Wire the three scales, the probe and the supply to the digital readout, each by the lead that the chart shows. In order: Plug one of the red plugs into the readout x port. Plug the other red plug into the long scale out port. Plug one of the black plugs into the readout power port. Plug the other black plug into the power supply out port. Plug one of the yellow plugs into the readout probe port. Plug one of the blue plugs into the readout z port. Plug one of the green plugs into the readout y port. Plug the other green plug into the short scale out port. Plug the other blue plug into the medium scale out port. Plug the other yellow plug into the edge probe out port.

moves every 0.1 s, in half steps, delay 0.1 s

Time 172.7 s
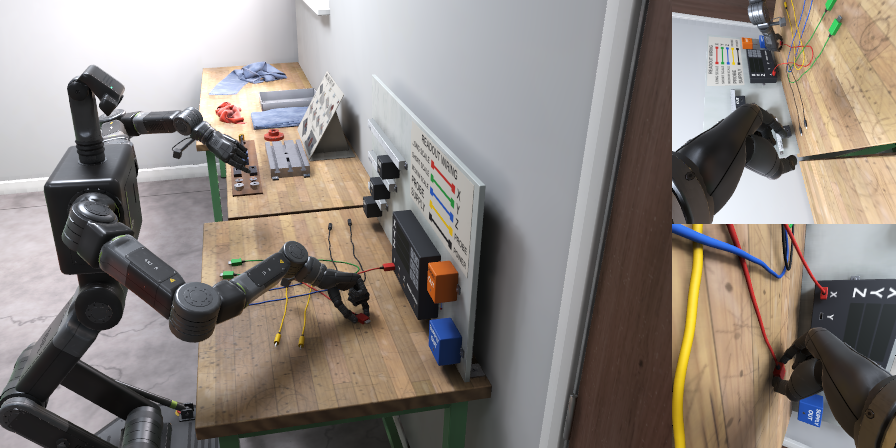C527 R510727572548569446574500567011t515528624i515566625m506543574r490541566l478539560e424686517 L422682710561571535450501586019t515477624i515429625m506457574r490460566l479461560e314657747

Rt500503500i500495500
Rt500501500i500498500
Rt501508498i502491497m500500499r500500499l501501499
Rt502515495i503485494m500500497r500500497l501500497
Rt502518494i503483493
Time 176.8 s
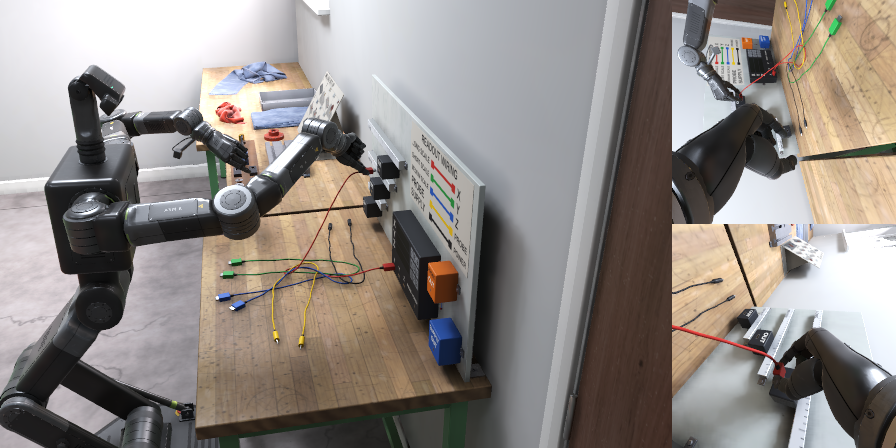C527 R515662650571569512483500599007t515530624i516561625m506545563r490542556l478541551e442652565 L423682710561571535450501586019t515477624i515429625m506457574r490460566l479461560e314657747

hold
hold
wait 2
R498496498500498500500
hold
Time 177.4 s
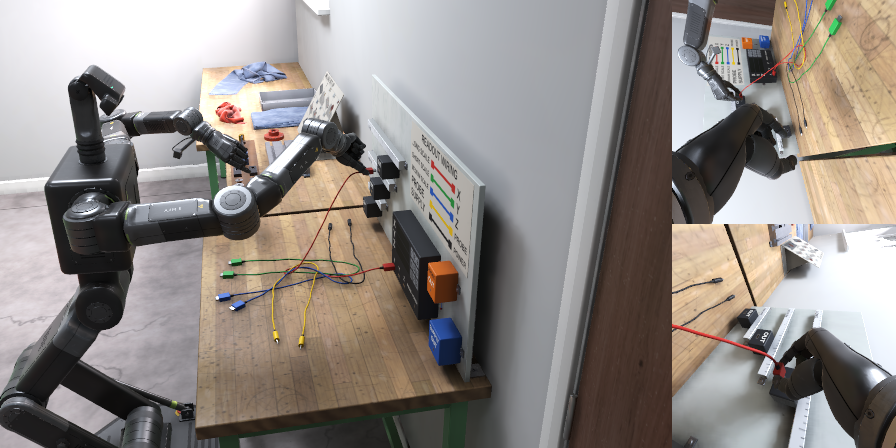C527 R515662650571569512483500599007t515530624i516561625m506545563r490542556l478541551e442652564 L423682710561571535450501586019t515477624i515429625m506457574r490460566l479461560e314657747

hold
hold
hold
R502496498
R506496499502502500500
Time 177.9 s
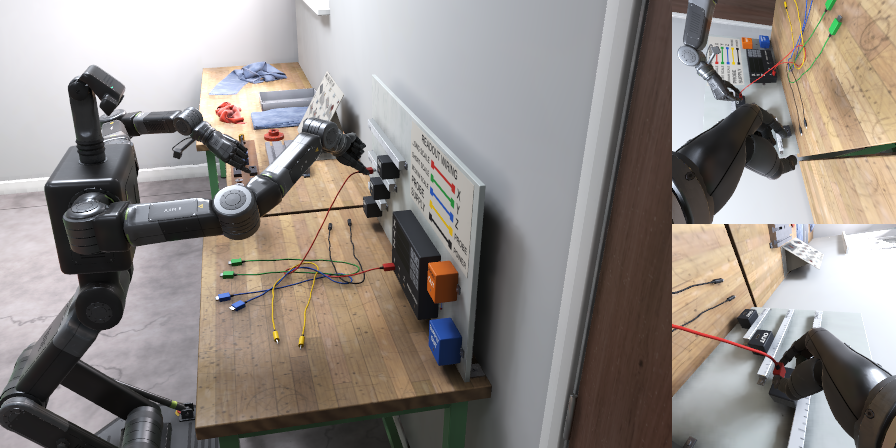C527 R515662650571569513482500598007t515530624i516561625m506545563r490542556l478541551e442652565 L423682710561571535450501586019t515477624i515429625m506457574r490460566l479461560e314657747

R510498500
R510498500
R508498499
R504496499
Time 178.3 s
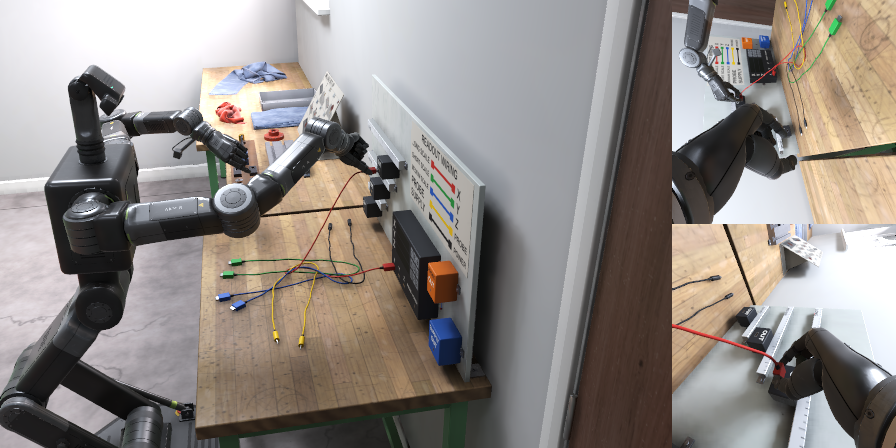C527 R517662651571569513483500599007t515530624i516561625m506545563r490542556l478541551e441652566 L423682710561571535450501586019t515477624i515429625m506457574r490460566l479461560e314657747

hold
R501498496500500498500
hold
hold
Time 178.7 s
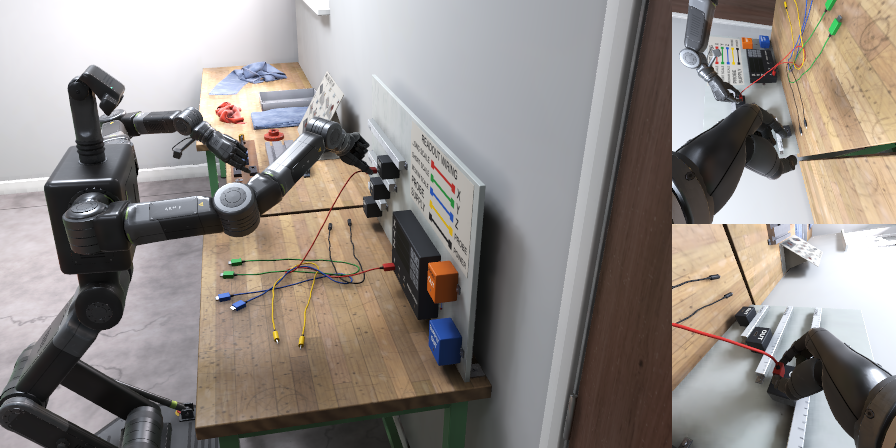C527 R518661651571569513483500599008t516530624i516561625m506545563r490542556l478541551e441652567 L422682710561571535450501586019t515477624i515429625m506457574r490460566l479461560e314657747

hold
R505498497498498500500
R509498497496494499500
R511496498496492499500
R511498496496492499500
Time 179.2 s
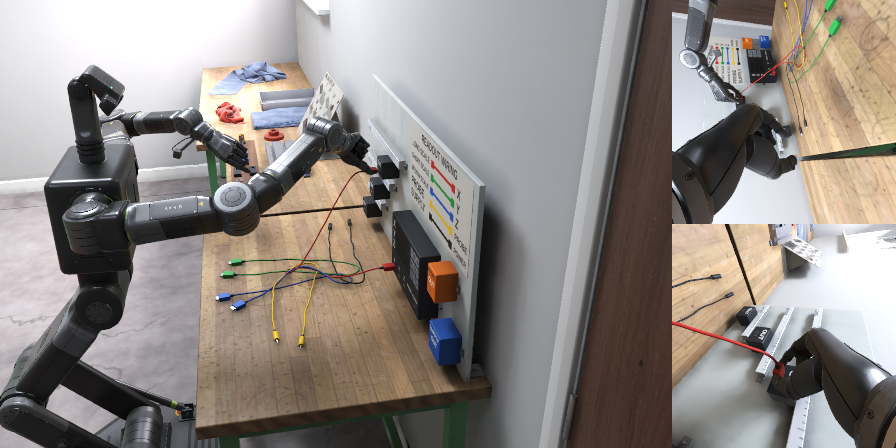C527 R518661651571569513481501598007t516530624i516561625m506545563r490542556l478541551e441651568 L422682710561571535450501586019t515477624i515429625m506457574r490460566l479461560e314657747

R511500496496494499500
hold
hold
hold
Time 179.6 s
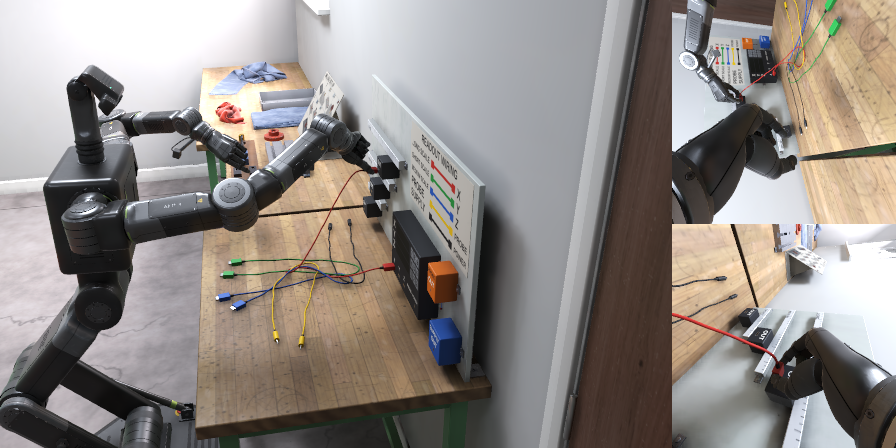C527 R519661651571569515477503597007t518530624i516561625m506545563r490542556l478541551e441650570 L422682710561571535450501586019t515477624i515429625m506457574r490460566l479461560e314657747

R509502497498504500500t500528489i504475489r500501500l500501500
R508502499496506499500i504474489
R508502499494504497500t500528488i504473488
R509504497
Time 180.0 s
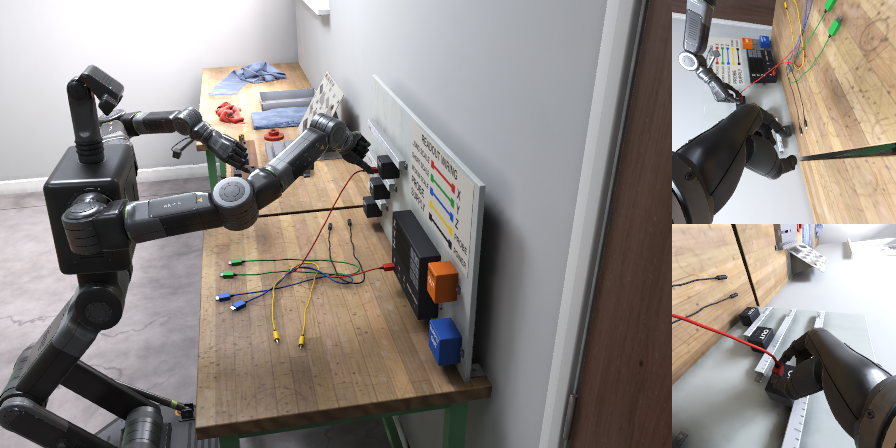C527 R519661651571569512478505598007t518531624i518561625m506545563r490543556l478542551e441650571 L422682710561571535450501586019t515477624i515429625m506457574r490460566l479461560e314657747

R510502500502500500500
R510502500506500501500
R511502498502500500500
R511504496498498500500
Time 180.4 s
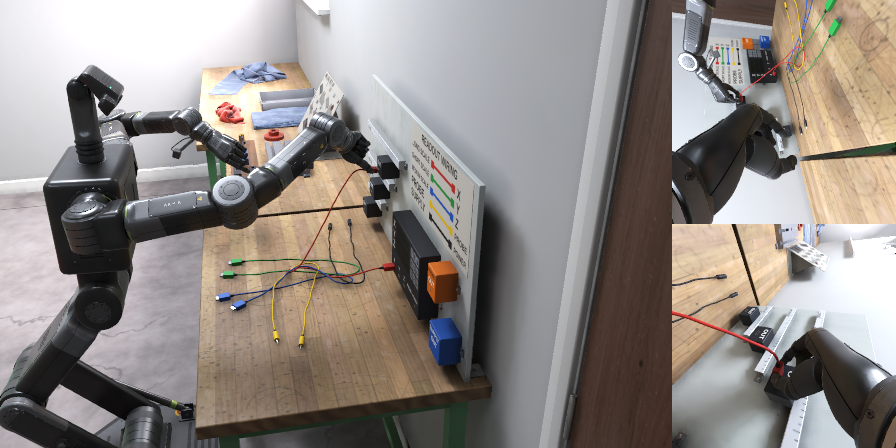C527 R519661651571569512479505598007t518531623i516562625m506545563r490543556l478542551e441649571 L422682710561571535450501586019t515477624i515429625m506457574r490460566l479461560e314657747

R513504496496496499500
R515504496496496497500
Rt498527490
hold
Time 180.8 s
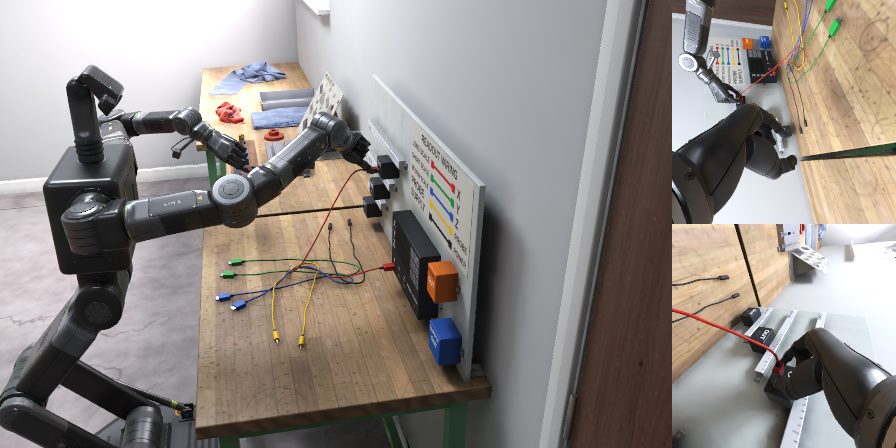C527 R519661651571569513476507597006t519532623i516562625m506545563r490543556l478542551e440649573 L422681710561571535450501586019t515477624i515429625m506457574r490460566l479461560e314657747

hold
R511504496502502500500t496523491i504476490
R507504495502504498500t496520493i504479492
R505504495503506492500t495518494i502481493e504508476
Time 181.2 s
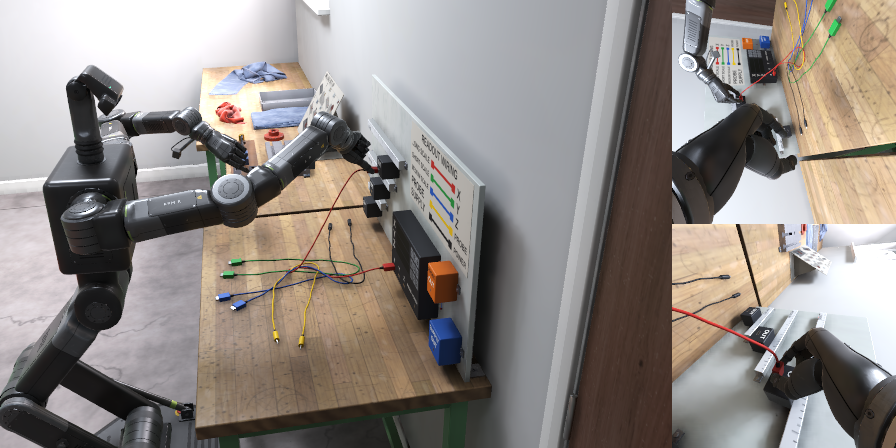C527 R519661651571569513476507597007t519531624i516562625m506545563r490543556l478542551e440649573 L422681710561571535450501586019t515477624i515429625m506457574r490460566l479461560e314657747

R503504496505506485500t495517495i500482494
R503504496506504479500t496516495i501483494
R503506494504502476500t497515495i503484494
R505504495504500476500i502484495
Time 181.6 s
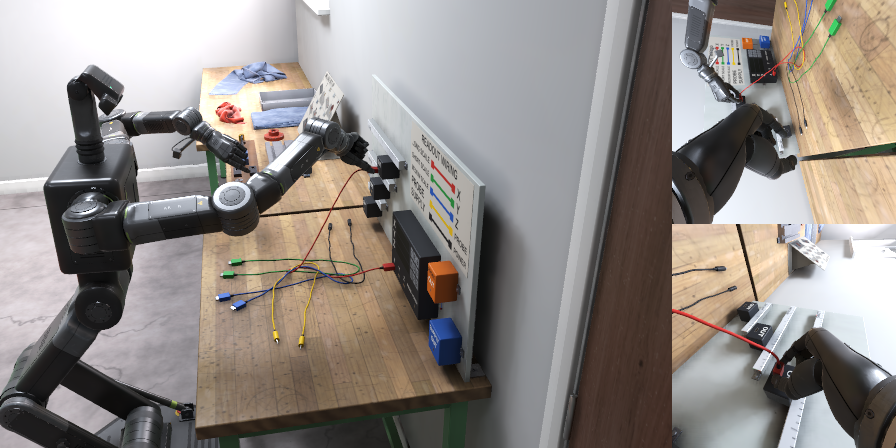C527 R519661651577562512480506598007t517531624i516562625m506545563r490543556l478542551e442652566 L422682710561571535450501586019t515477624i515429625m506457574r490460566l479461560e314657747

R505504497504500476500t497514496i502485495
R505502497504500476500
R505502497504500476500i502485495
R505502497504500478500e499514480
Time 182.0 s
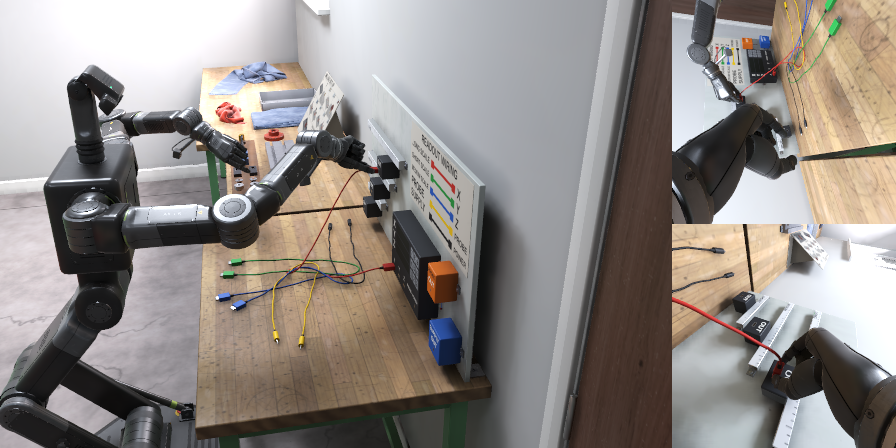C527 R519661651586548514481506598008t517531624i517562625m506545563r490543556l478542551e442656560 L422682710561571535450501586019t515477624i515429625m506457574r490460566l479461560e314657747

R505502497504500478500
hold
R505500497501500492500
hold
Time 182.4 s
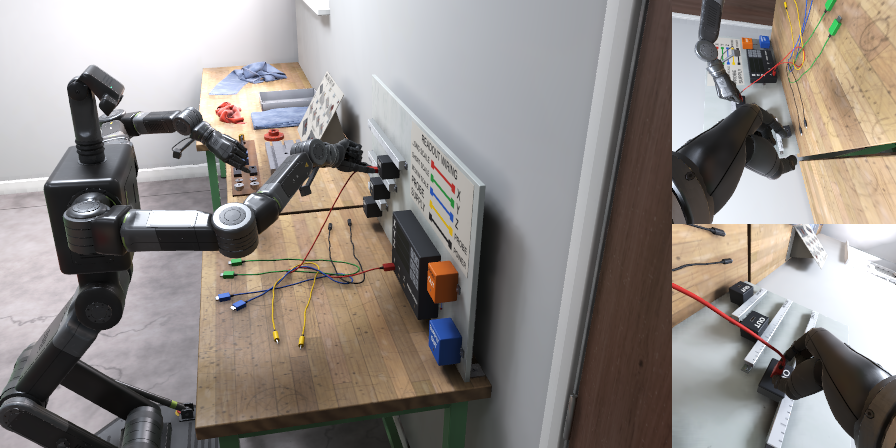C527 R519661651592537515482506598008t516531624i516562625m506545563r490543556l478542551e442659556 L422682710561571535450501586019t515477624i515429625m506457574r490460566l479461560e314657747

R505500497
hold
R507500497502502500500t499523492i504477491m500500501l501499500
R509502497508504501500t501534485i506466483
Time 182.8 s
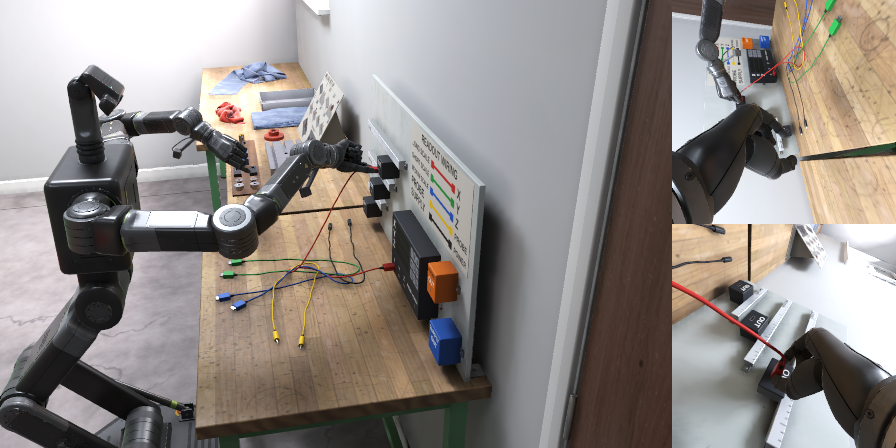C527 R519661651592535515482506598008t516531624i516562625m506545563r490543556l478542551e442660556 L422682710561571535450501586019t515477624i515429625m506457574r490460566l479461560e314657747

R511502498508504501500t501535484i505465482
R514504498t501535483
Rm500500499
Rt503535484l500501500
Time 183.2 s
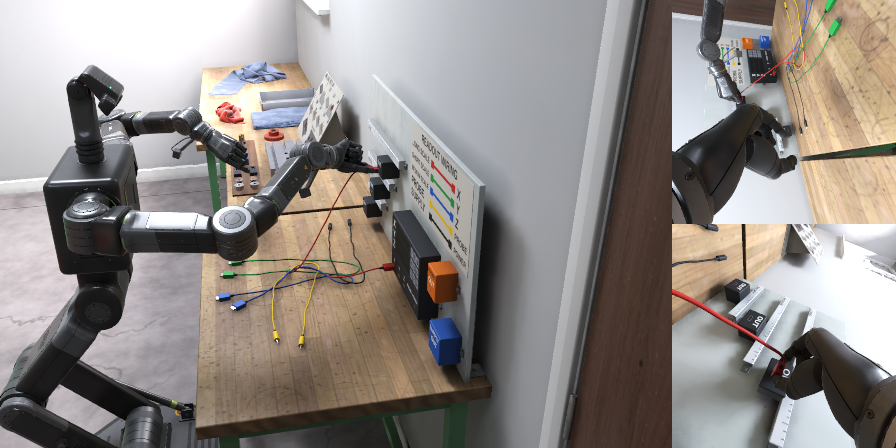C527 R519661651592536515483502599006t515532624i516562625m506545564r490543556l478541551e442661556 L422681710561571535450501586019t515477624i515429625m506457574r490460566l479461560e314657747

hold
hold
R517504497502498500500
R519506497504496501500
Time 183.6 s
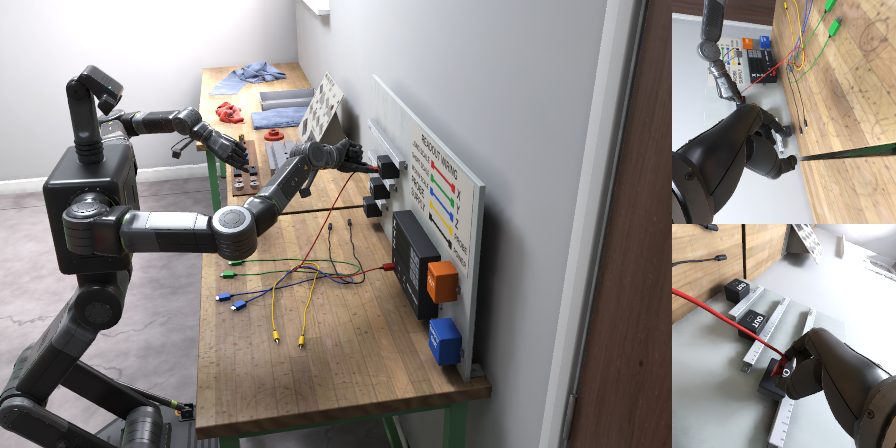C527 R519661651592536515483502599006t515532624i516562625m506545563r490543556l478542551e442661556 L422681710561571535450501586019t515477624i515429625m506457574r490460566l479461560e314657747

R519506495
R521508497
R520508499500508500500
R520508501500514500500t504535484i506465482
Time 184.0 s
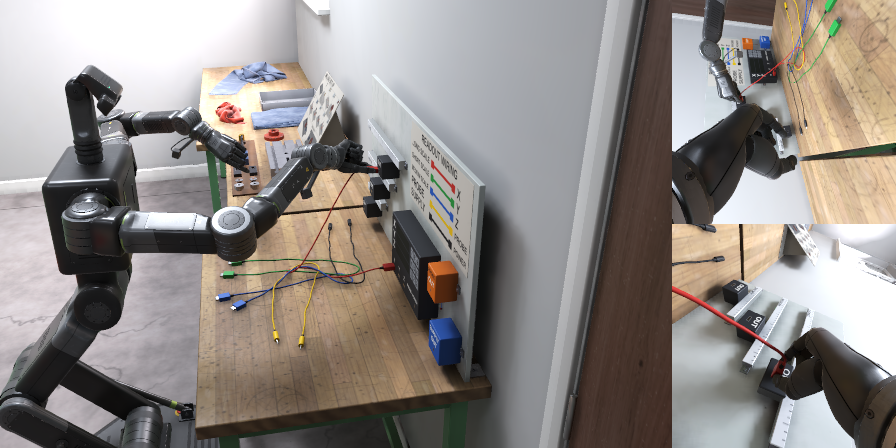C527 R519661651592536517482500598006t515532624i516562625m506545563r490543556l478542551e442661556 L422681710561571535450501586019t515477624i515429625m506457574r490460566l479461560e314657747

R520508501500508500500
R519508497500498500500
R520510491498488500500
R522508492500480500500e500490488
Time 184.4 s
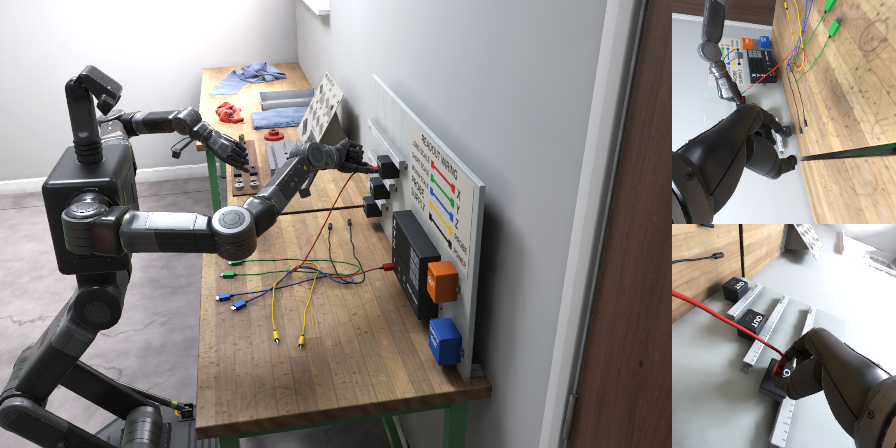C527 R519662651592536515484501599006t516531624i516561625m506545563r490543556l478542551e442661557 L422681710561571535450501586019t515477624i515429625m506457574r490460566l479461560e314657747

R522504492500482500500
R519500493500490500500
R518500499500502500500
R518498501500510500500
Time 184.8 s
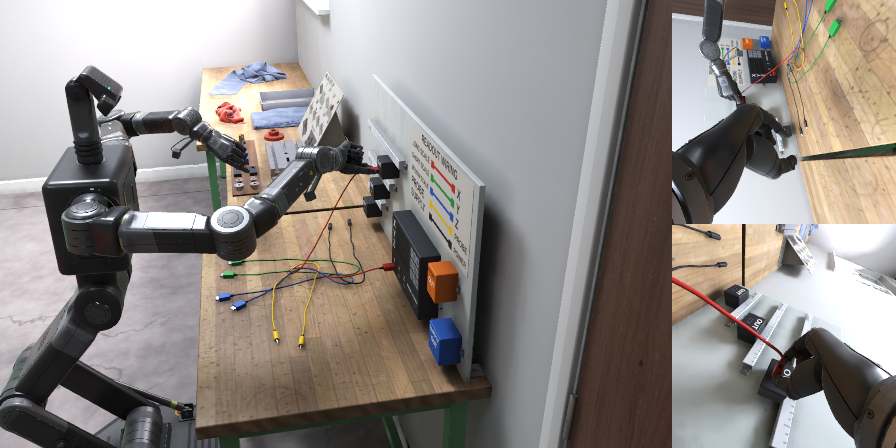C527 R520662650590536523475501597006t516531624i516561625m506545563r490543556l478542551e442660555 L422681710561571535450501586019t515477624i515429625m506457574r490460566l479461560e314657747

R514498502500512500500
R512498500502510498500
R513502498
R513504498500500500500
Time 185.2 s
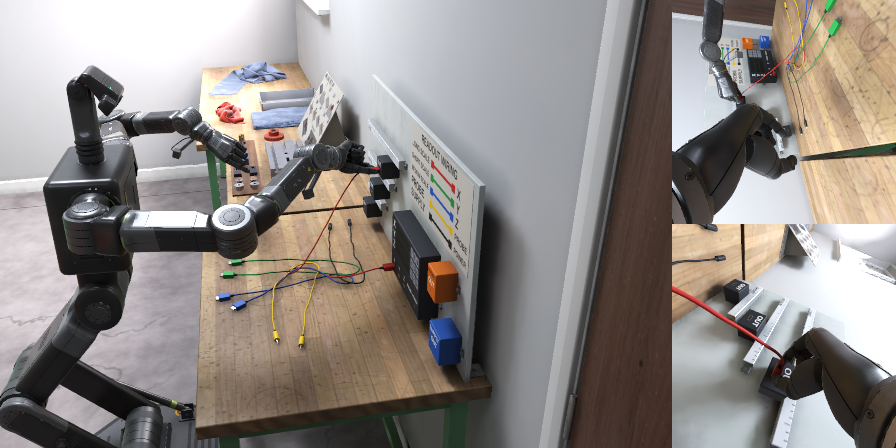C527 R520662651592536517481501598007t516531624i516561625m506545563r490543556l478542551e442659556 L422681710561571535450501586019t515477624i515429625m506457574r490460566l479461560e314657747

hold
hold
hold
R507500497502502500500t503532485i506468484
R501500496502504500500t503530487i505470486
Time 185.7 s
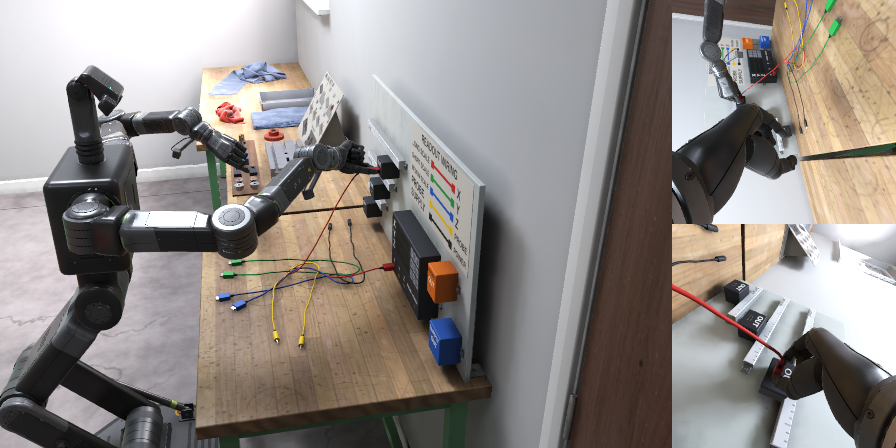C527 R520662651592536518481501598007t516531624i516561625m506545563r490543556l478542551e442659556 L422681710561571535450501586019t515477624i515429625m506457574r490460566l479461560e314657747

R496498497t503529488i505472487
R492496497502502500500t503527489i505473488
R492496497
R490496496t503526490i505474489
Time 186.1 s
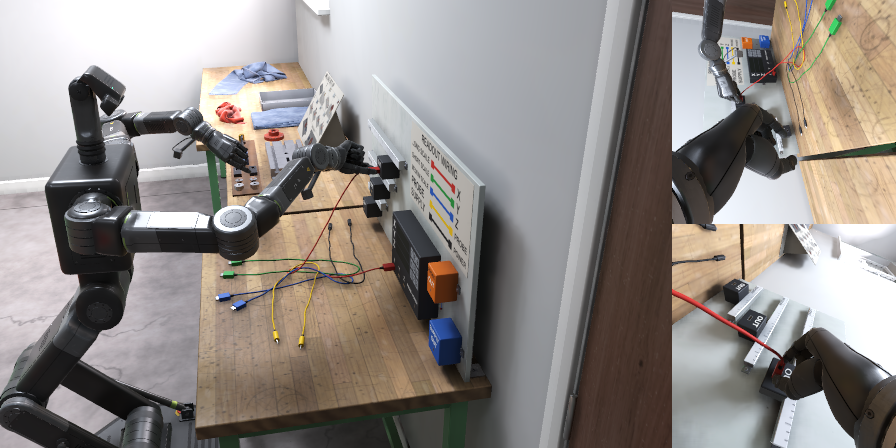C527 R520662651592536517482500598007t515531624i515561625m506545563r490543556l478542551e442660555 L423682710561571535450501586019t515477624i515429625m506457574r490460566l479461560e314657747

hold
Ri505475489
R492494497
hold
Rt504525491
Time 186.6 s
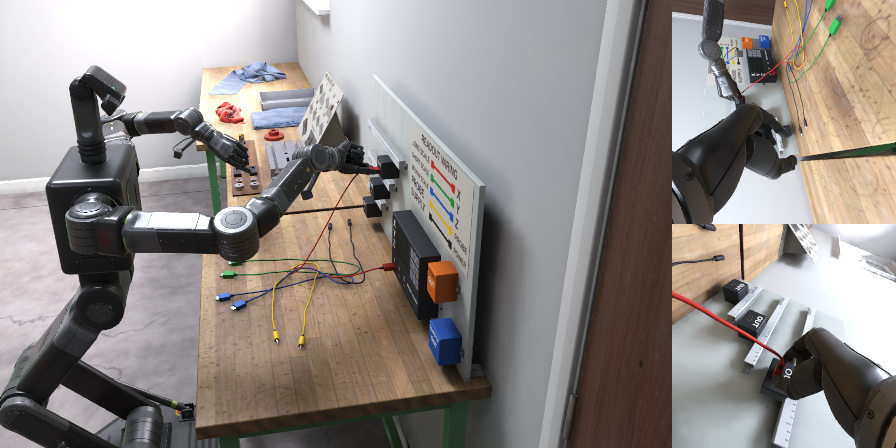C527 R520662651592536517482500598007t515531624i515562625m506545562r490543556l478542551e442660554 L423682710561571535450501586019t515477624i515429625m506457574r490460566l479461560e314657747

R496496497
hold
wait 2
Rt503516495i503485495
Rt500503499i500497499
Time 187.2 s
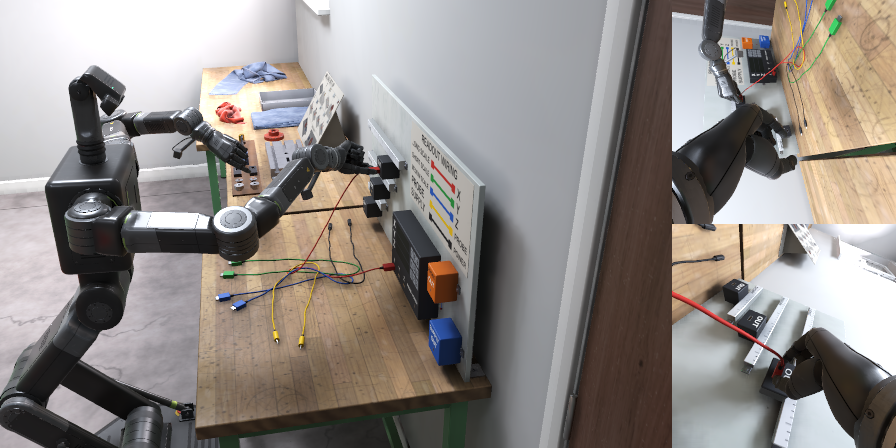C527 R520662651592536517482500598007t515531624i515562625m506545563r490543556l478542551e442660554 L423682710561571535450501586019t515477624i515429625m506457574r490460566l479461560e314657747

Rt500499500i500501500
Rt500498500i500501500
Rt500498500i500501500
Rt500498500i500502500
Rt500495500i499505500m500499503r500499502l500499502
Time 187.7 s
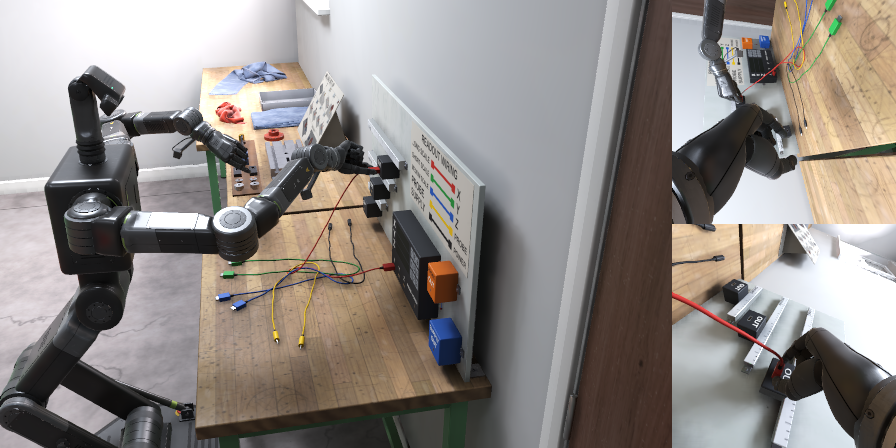C527 R519662651592536517482500598011t515528624i515565626m506545563r490543556l478542551e442660554 L423682710561571535450501586019t515477624i515429625m506457574r490460566l479461560e314657747

R498498498t501496500m500499504r500498504l500499503
Ri500502500m500500507r500498507l501498505
Rm500500507l501499503
R490492496i501501500 L509500497500498500500t500497500i500503500
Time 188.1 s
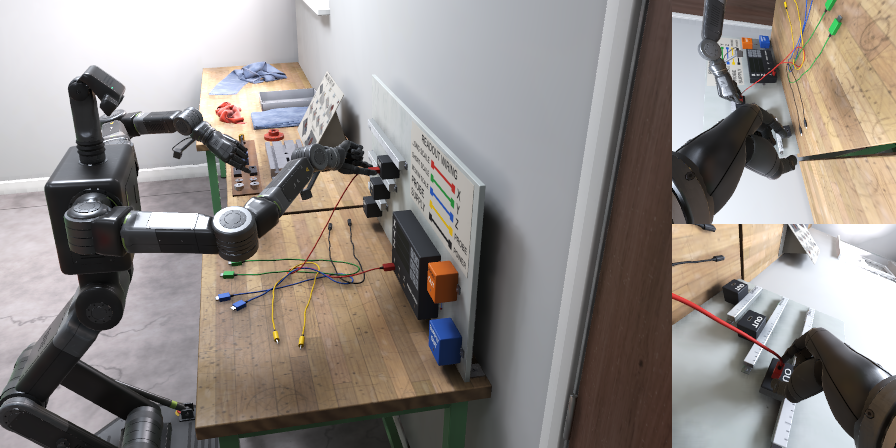C527 R519662651592536517482500598017t515524624i515569626m507544568r490541562l478540555e442660554 L423682710561571535450501586019t515477624i515429625m506457574r490460566l479461560e314657747

R469476493499500504500i500501500m500501503r500500502l500500502 L530508493500488498500
R451460490498502512500m500500502r500500502 L555520489500478498500t500499500i500501500
R445454487496502526500m500500502r500500502 L576528485503470496500t501491498i501508498m500500499r500500499l500500499
R445462478494502534500t500499500i500501500l500500501 L592528483503466494500t500500501i499500500m500499500r500500501l499500500
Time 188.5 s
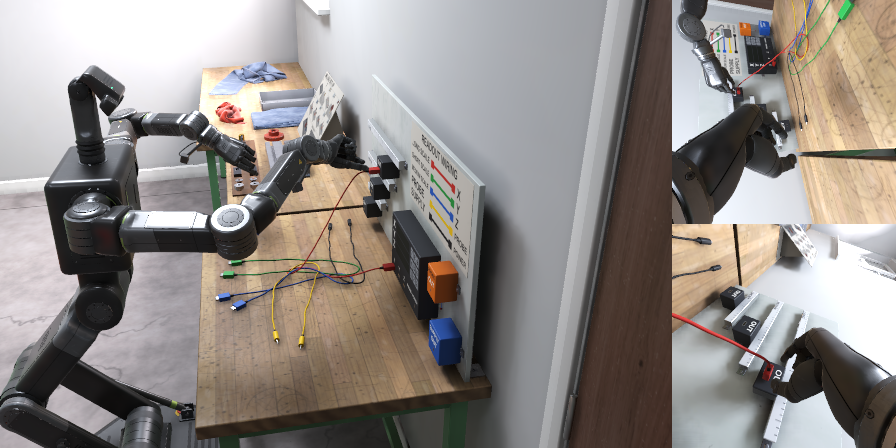C527 R512657649590541516483500599018t515524624i515570626m507544573r490541565l478540557e442658552 L430685709558570541441501581015t515474624i515431625m506457574r490460566l479461560e321657749

R440474459494502535500m500500501 L596526482501462492500t500495499i500504499m500499500r500500499l500500499
R438492437495504532500l501500501 L594524482501462494500t501484495i502516495m500500498r500500498l500500498
R437508416498508522500 L592520483501462494500t500501500i500498501m500500501r500500501l501500500
R439520404500510512500l501499501 L590518483503460494500t500506502i499495502r500500501e635514470
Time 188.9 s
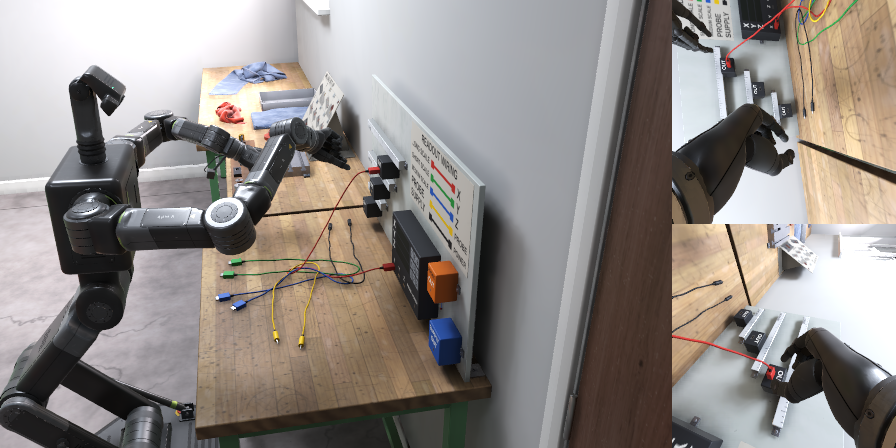C527 R500654640579561512485500599019t515523624i515571626m507544574r490541566l478540558e441652547 L449691707547568556422503563000t516463622i517443622m506456573r490460565l478461558e349658751

R444528401499510506500 L588518485503460492500t499511503e626512461
R446528401499510504500e465514407 L588516485505460493500
R445532403499510504500e457514405 L588518487505462495500
R445530403499510504500 L589516487503462494500
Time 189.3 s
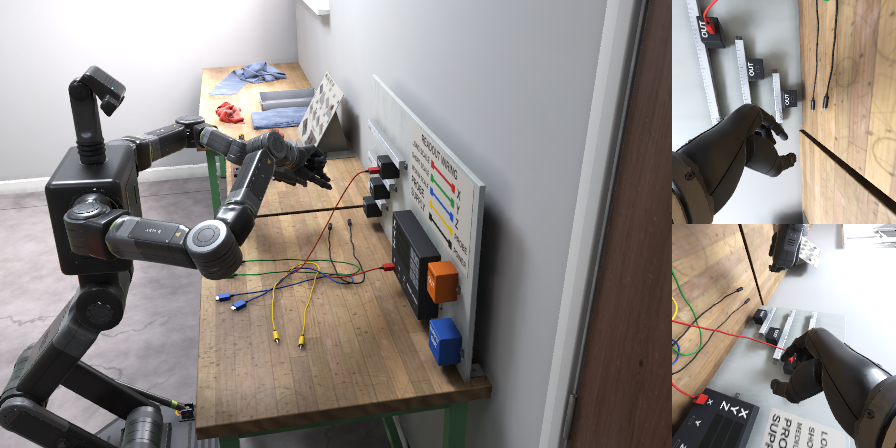C527 R490659623577564507492500600019t515523624i515571626m507544574r490541566l479539559e435655527 L465694706535566567410505543012t515473624i515434625m506456575r490460566l479461559e375661744

R445532403499510506500 L589522487503462494500
R445530403499510504500 L594528486505462497500
R446530401501510504500 L598538486505464497500
R446530403501510504500 L593544488505468497500
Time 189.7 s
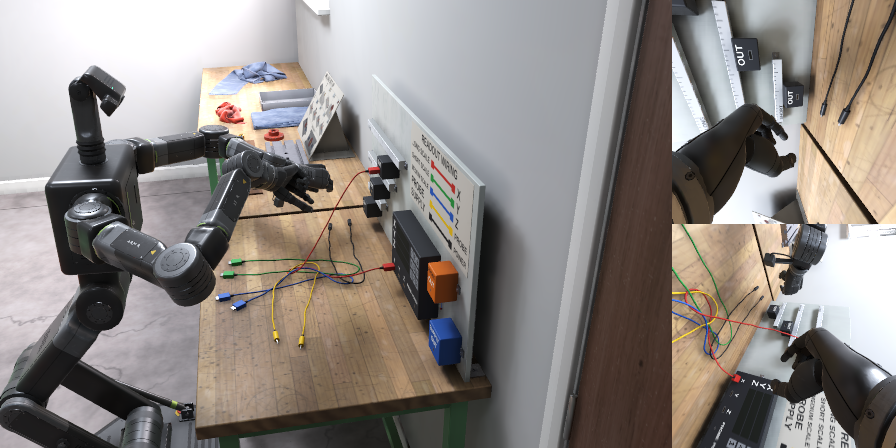C527 R478666600575566501500500600019t515523624i515571626m507544574r490541566l479539559e424658509 L486700703515563576401507514013t515473624i515434625m506456575r490460566l479461559e397665729

R445530403499510504500 L585548492505474497500
R445528405499510504500 L568544493503482496500e549516417
R445528407499510506500 L549536496502488498500
R445528407499510506500 L533524499502492498500
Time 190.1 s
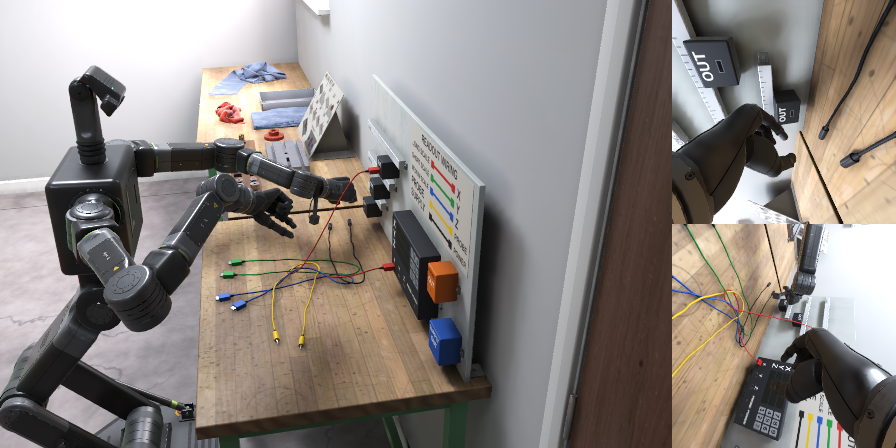C527 R468673580574568496507499600019t515523624i515571626m507544574r490541566l479539559e406660492 L502709701503561579400508497013t515473624i515434625m506456575r490460566l479461559e411670710

R445528407499510504500 L516512501
R448528410499510504500
R453524419499510504500
R459520432499508504500
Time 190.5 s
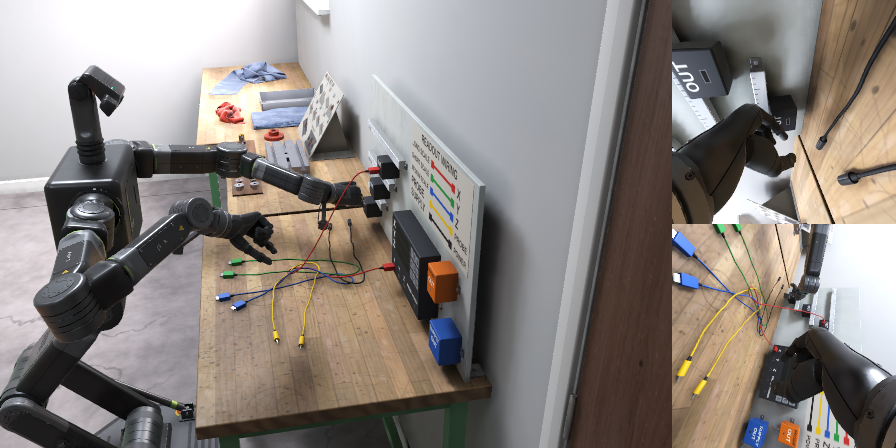C527 R457679561571570490514500599019t515523624i515571626m507544574r490541566l479539559e380656480 L505712701501561580401509495013t515473624i515434625m506456575r490460566l479461559e414672703

R468514448500506502500e416486492
R479510466
R491504484500502500500
R497500495
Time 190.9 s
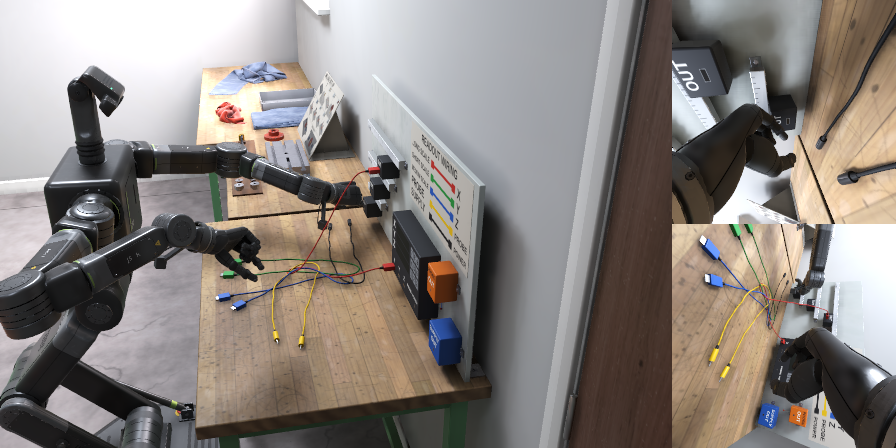C527 R451682551570570488517500599019t515523624i515571626m507544574r490541566l479539559e362653478 L505712701501561580401509495013t515473624i515434625m506456575r490460566l479461559e414672703

hold
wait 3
R497498504 L497498504
R497498506 L499498506
hold
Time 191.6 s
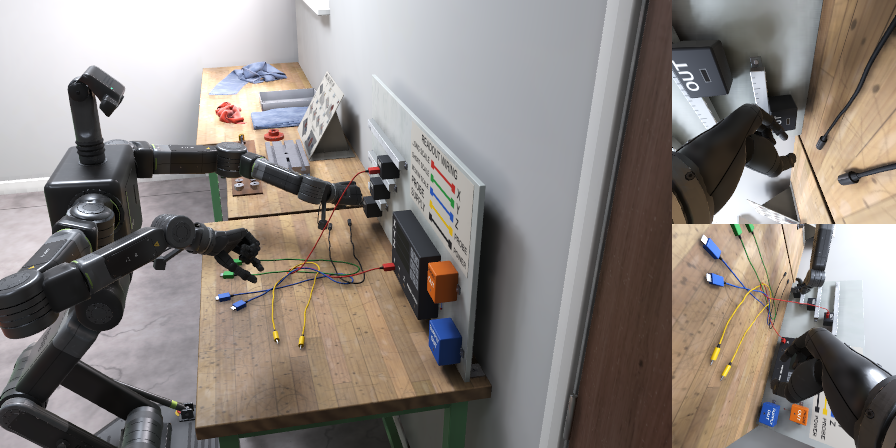C527 R451682550570571488518500598019t515523624i515571626m507544574r490541566l479539559e361652478 L505712701501561580401509495013t515473624i515434625m506456575r490460566l479461559e414672703

hold
hold
L497520504498500500500
L495542503
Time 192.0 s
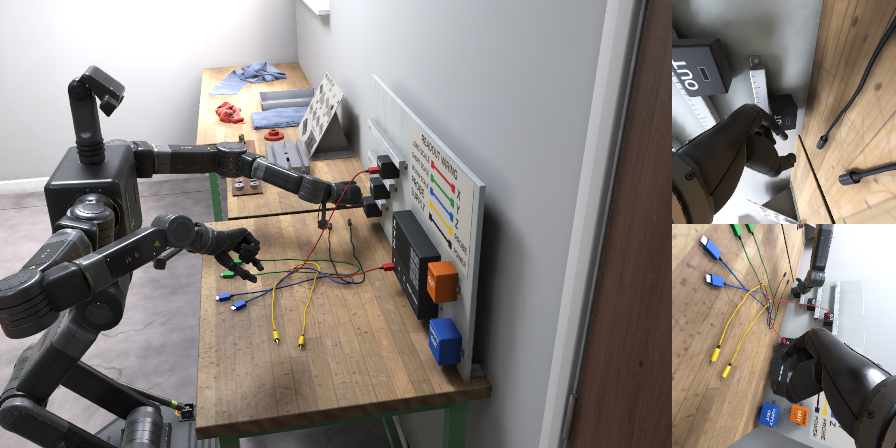C527 R451682551570571488518500598019t515523624i515571626m507544574r490541566l479539559e361652478 L505712702501561580401509495013t515473624i515434625m506456575r490460566l479461559e414672703

L495558503498502500500
L498556502
L497548504
L498536502
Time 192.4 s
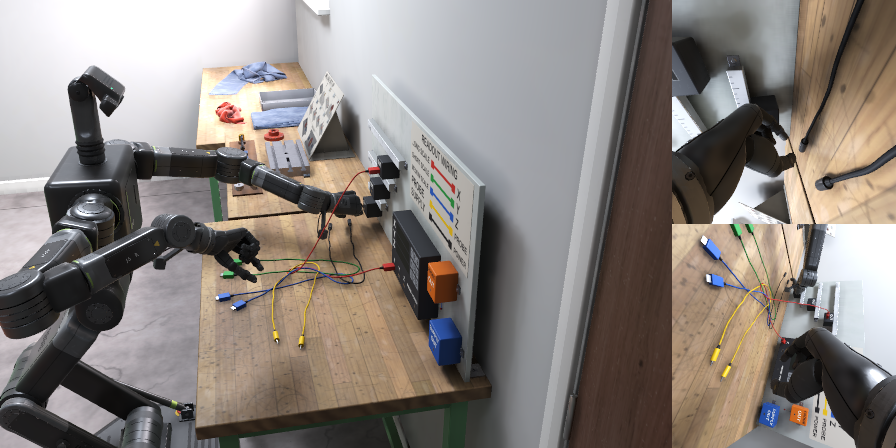C527 R451682551570571488518500598019t515523624i515571626m507544574r490541566l479539559e361652478 L505722702502562579401509495013t515473624i515434625m506456575r490460566l479461559e413677702

L498524502
L498516502
hold
R499498504 Lt503501500
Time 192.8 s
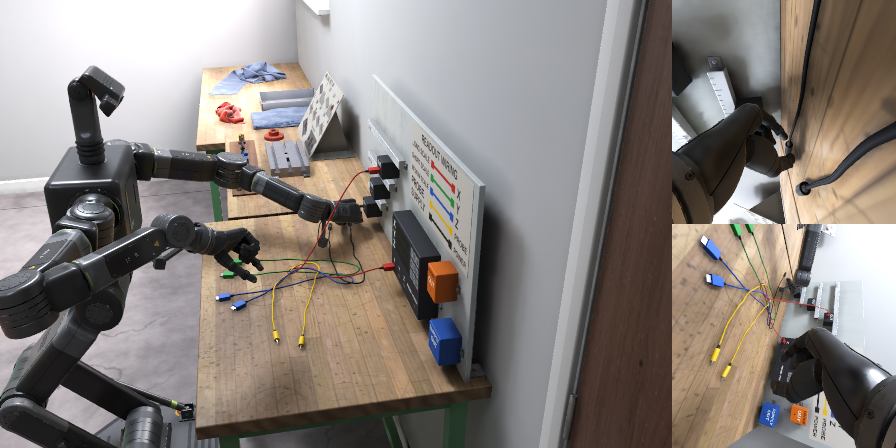C527 R451682550570570488518500598019t515523624i515571626m507544574r490541566l479539559e361652478 L505727702502561579401509496013t512473624i515434625m506456575r490460566l479461559e413680701

Lt505501501
Lt504496500i500505500
hold
Lt503495500i500505500
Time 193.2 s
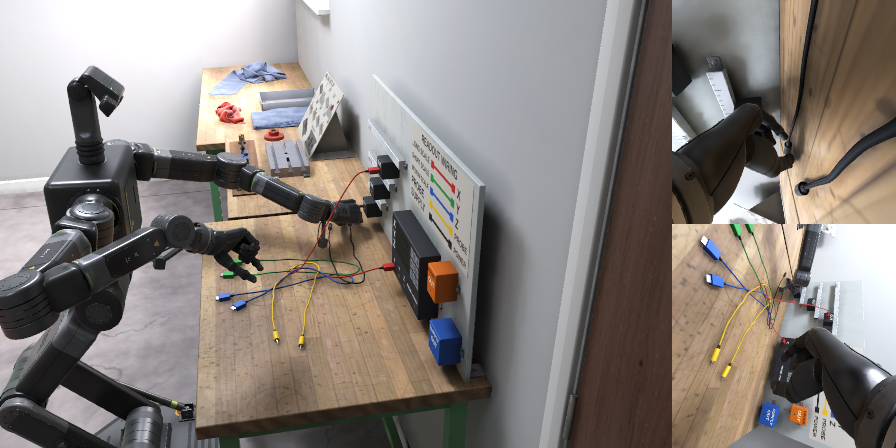C527 R451682551570570488518500598019t515523624i515571626m507544574r490541566l479539559e362653478 L505727702502561579401509496012t512472624i515435625m506456575r490460566l479461559e413680701

Li500505500
Lt504496500i501505500
L500504502t504495500i501506500
Li501507499
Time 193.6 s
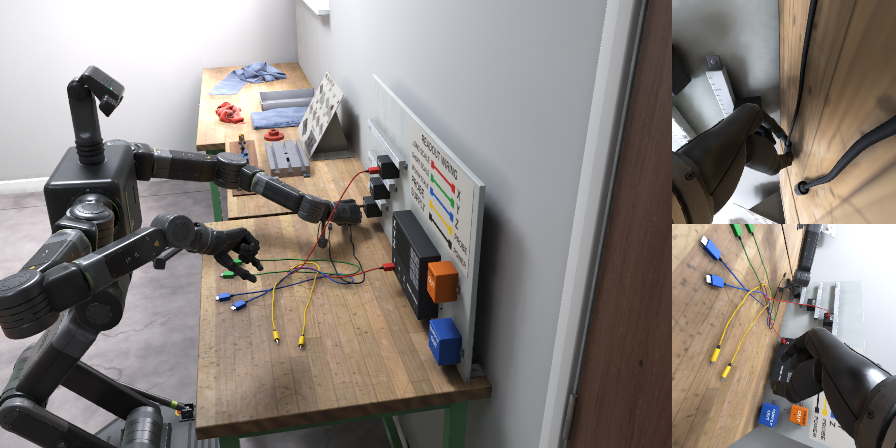C527 R451682551570570488518500598019t515523624i515571626m507544574r490541566l479539559e362653478 L505727702502561579401509496006t512469624i515440626m506456575r490460566l479461559e413680701

Lt503495500i501507499
Lt503499500i501505499
Lt504492498i502510497m500500498r500500499l500500499
Lt504486496i503516494m500500497r500500497l500500498
